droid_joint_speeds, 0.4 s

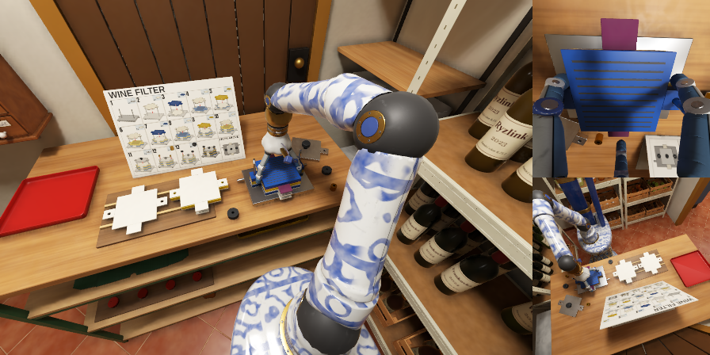R joints 44 26 50 98 -21 64 -51, 512 -42 72, 3 1 -100, 45 89 2, 142, tips 0 -83 146, 71 41 146, -71 41 146. Torso joints 420. Base. Camera 16 130 593, 65 -18 -74, -27 -96 0

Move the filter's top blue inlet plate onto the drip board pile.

[0.00, 0.00, 0.00, 0.00, 0.00, 0.00, 0.00, 0.03, 0.000, -0.024, -0.009, 0.004, 0.002, -0.001, 0.028, -0.016, -0.001, 0.000, 0.000, 0.000, 0.000]
